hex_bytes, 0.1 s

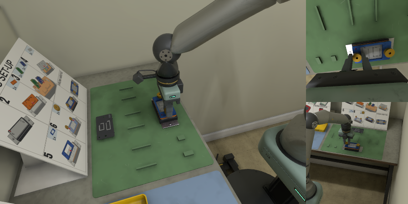R 24 449 455, 0 100 0, -19 0 98, 25. Camera 498, -4 67 74, 100 6 0

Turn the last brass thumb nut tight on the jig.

8008008008017FF538A33
